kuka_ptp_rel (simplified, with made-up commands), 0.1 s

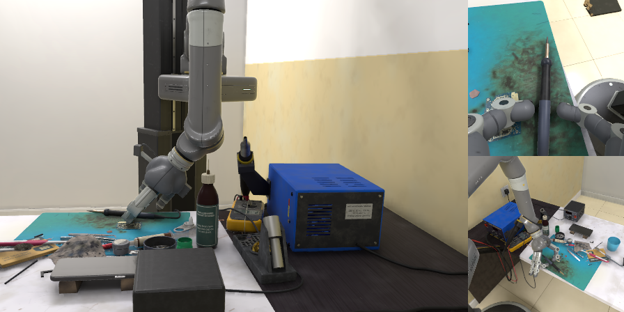R joints 41 60 0 113 -82 48 -113, 253 -392 10, -51 -37 -77, -59 80 0, 28, tips 0 -27 158, 30 122 159, 0 24 160, -30 122 159. Torso joints 825. Camera 1140 -947 360, -69 70 -19, 71 70 3

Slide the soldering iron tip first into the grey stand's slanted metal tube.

PTP_REL {A1 -0.03, A2 0.11, A3 -0.03, A4 -0.01, A5 -0.06, A6 -0.07, A7 0.14}
GRIP(27.7)
